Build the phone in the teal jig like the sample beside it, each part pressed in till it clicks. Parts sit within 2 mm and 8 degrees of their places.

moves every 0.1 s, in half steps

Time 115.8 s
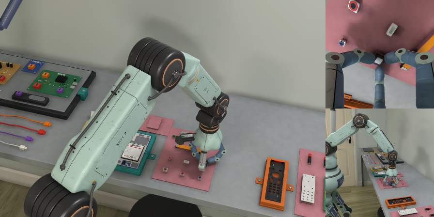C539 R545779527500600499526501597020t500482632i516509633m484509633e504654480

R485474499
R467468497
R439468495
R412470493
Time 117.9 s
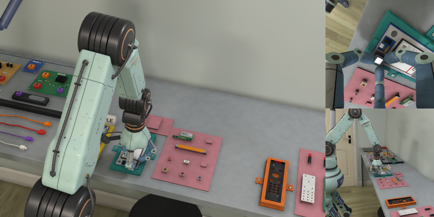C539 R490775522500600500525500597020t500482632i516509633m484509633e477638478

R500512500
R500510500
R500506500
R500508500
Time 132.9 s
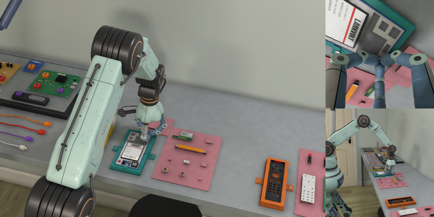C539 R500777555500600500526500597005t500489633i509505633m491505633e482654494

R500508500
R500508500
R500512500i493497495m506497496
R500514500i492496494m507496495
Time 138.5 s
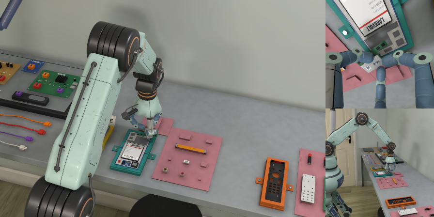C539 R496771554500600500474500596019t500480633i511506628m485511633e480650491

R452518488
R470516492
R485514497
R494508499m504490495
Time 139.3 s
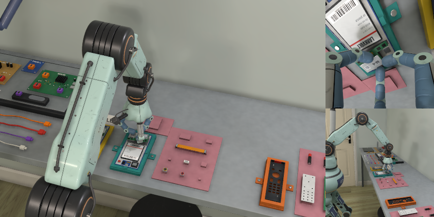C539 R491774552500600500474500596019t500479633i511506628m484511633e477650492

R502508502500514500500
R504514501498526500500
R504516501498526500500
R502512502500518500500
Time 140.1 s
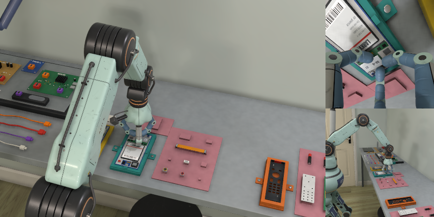C539 R491778553500600499488501599020t500479633i511506628m483510633e478652493

R498502498500482500500
R498502500500482500500
R500502500500488500500
hold
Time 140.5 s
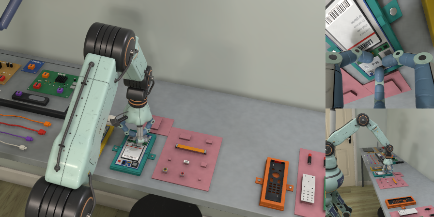C539 R491778552500600499479501598020t500479633i511506628m482510633e477652493

hold
Rt500505497m505494497
Rt500502499m502498499
Rt500499500i501501500m499501500
Rt500496500i503502500m497502500
Rt500494500i505503500m495503500
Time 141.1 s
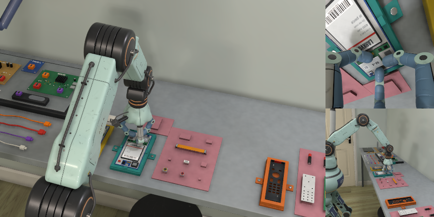C539 R491778552500600499478501598023t500477633i512507628m481511633e477652493

Rt500496500
Ri505503501m498501500
hold
Ri502501501
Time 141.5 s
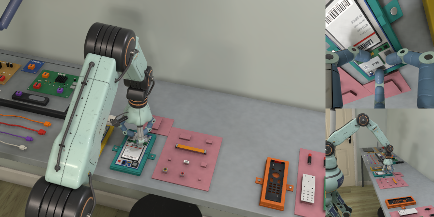C539 R491778552500600499478501598032t500474633i517510629m478512633e477652493

R500498500
R500494500
R500492500i501501501
R500492500i502501502
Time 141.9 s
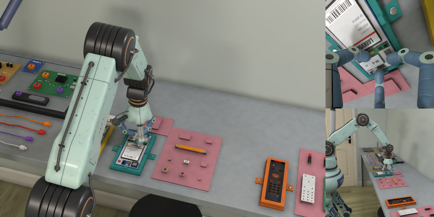C539 R491777552500600499478501598032t500474633i518511630m478512633e477651493

Ri503501503
Rt500501500
Ri502501502
hold
R500498500t500501500i499500500m501500499
R500490500t500503499i497498498m504498498
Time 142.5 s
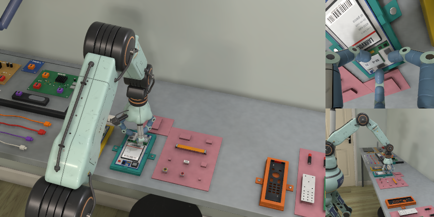C539 R491776552500600499478501598033t500475633i521512633m478512633e477651493

R500484500t500501500i499500500m501500500
R498484498t500502499i497498499m503498499
R498488500t500504498i495497498m505497498
R500492500502500500500t500500501i501500500m500500501
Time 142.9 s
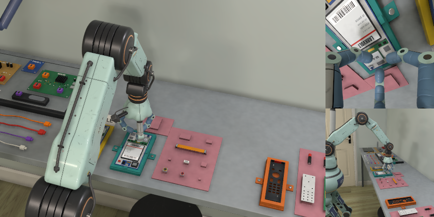C539 R491773552500600499478501598025t500479631i517510631m482510631e477649491

Rt500499501i502501501m499501501
R500500500
hold
R500502502
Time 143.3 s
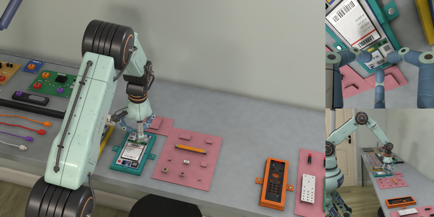C539 R491773552500600500478500598029t500477633i519511632m480511632e477649491

R500508500
R500516500498500500500
R500520500
R500520502
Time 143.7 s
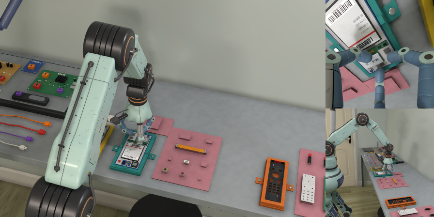C539 R491776553500600499478501598029t500477633i520511632m480511632e477651492

R500516500
R500508500
R500504500
hold
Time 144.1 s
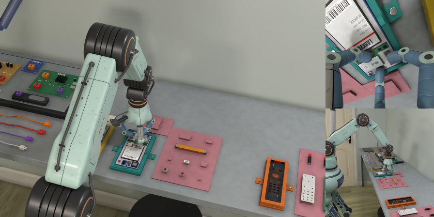C539 R491778553500600499478501598029t500477633i520511632m480511632e477652493

R500500500
hold
Rt500505500i496498500m504498500
Rt500503499i497499499m503498499
Rt500504500i496498500m504498500
Rt500501499i499499499m501499499
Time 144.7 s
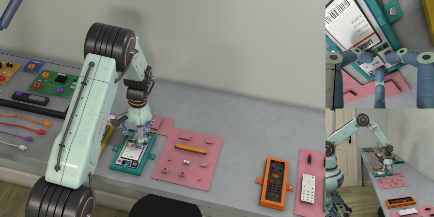C539 R491778552500600499478501598024t500479633i517510632m482511633e477652493

Rt500503498i497498498m504497497
Rt500504497i496498497m505496496
hold
Rt500506497i496498498m506495496
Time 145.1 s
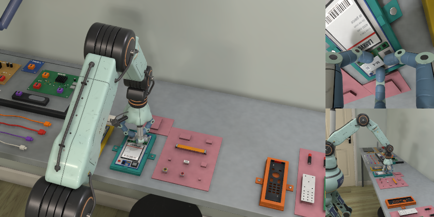C539 R491778553500600499478501598021t500480632i513508630m483511632e477652493

hold
Rm506494496
hold
Rm506493496
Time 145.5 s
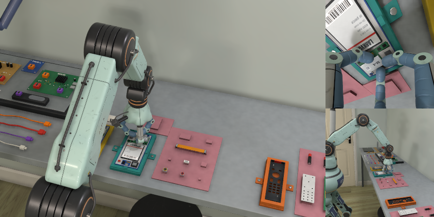C539 R491778552500600499478501598019t500480633i511507629m483512632e477652493

R500496500
R500490500
R500482500
R500478500
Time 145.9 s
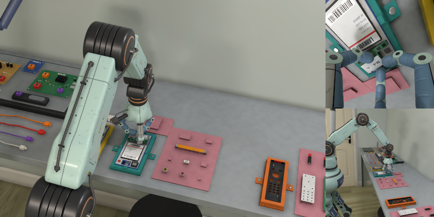C539 R491775553500600499478501598019t500480633i511507629m484512632e477651492

R498488500500496500500
R498498498500494500500
R500502498500494500500
R500502500500496500500m504492496
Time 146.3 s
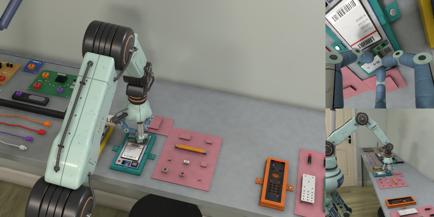C539 R491774552500600499475501597019t500480633i511507629m485512632e477650492

R500502500500498500500
hold
hold
R502502502498512498500
R502504502496524499500
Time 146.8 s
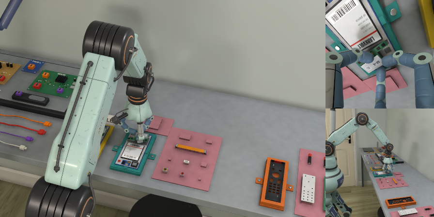C539 R491775552500600499478502597019t500480633i511507629m484512632e477650492

R502506502496526499500t500506496m503491496
R502506502498522498500
R502506502498518498500
R502506502498514500500
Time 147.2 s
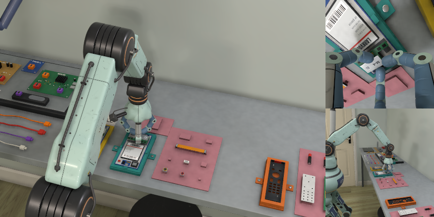C539 R492776553501600496494504600019t500480633i511507629m483511633e477652493

R500510500
R500512500
R500510500
hold
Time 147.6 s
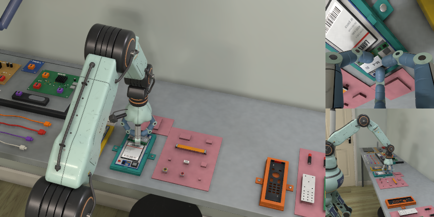C539 R492778553500600495498505600019t500480633i511507629m483511632e477653494

R500504500500492500500
R500504500500484500500
R500502500500482500500
R500502500500482500500
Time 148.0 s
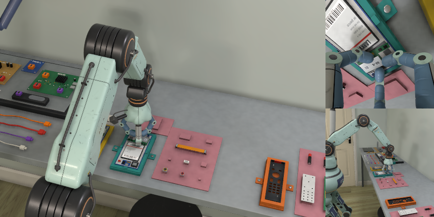C539 R491778553501600496489504599020t500480633i511507629m482510632e477653494

R500504500500488500500
R500502500
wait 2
Rt500503498m503496498
Rt500501500m501500500
Rt500498500i502501500m498501500
Rt500495500i504502500m496502500
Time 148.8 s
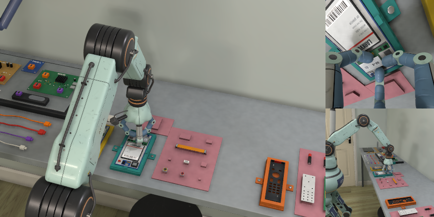C539 R491778552501600496484504599020t500479633i511507629m482510632e477653494

Rt500495500i505503500m495503500
hold
Rt500497500m499501500
hold
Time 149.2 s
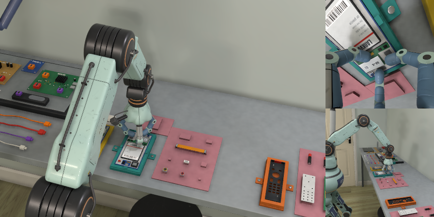C539 R491778552501600496484505599030t500474632i516509629m478512632e477653494

R500498500
R500496500m500500501
R500492500
R500492500t500501501i503502502
